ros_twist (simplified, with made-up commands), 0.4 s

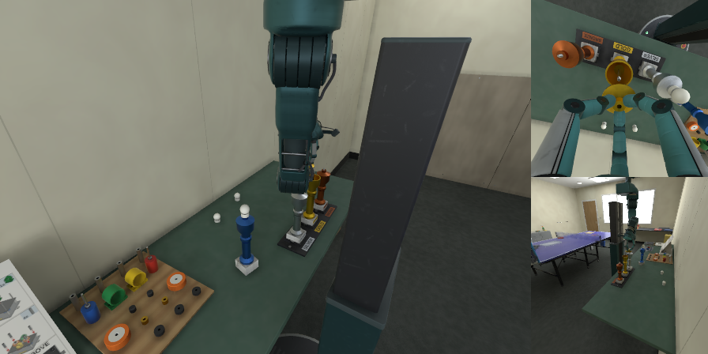R 195 -375 298, 0 0 -100, 23 97 0, 14, tips 0 -15 151, 13 7 151, -14 8 151. Base. Camera -135 461 697, 47 -75 -47, -85 -53 1

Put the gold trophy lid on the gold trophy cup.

twist: {linear: {x: -0.068, y: -0.021, z: -0.021}, angular: {x: 0.00, y: 0.00, z: 0.00}}
gripper: {position: 0.000}
thumb: {thumb_x: 0.000, thumb_y: 0.000, thumb_z: 0.000}
index: {index_x: 0.000, index_y: 0.000, index_z: 0.000}
middle: {middle_x: 0.000, middle_y: 0.000, middle_z: 0.000}
cmd_vel: {linear: {x: 0.000, y: 0.000}, angular: {z: 0.000}}
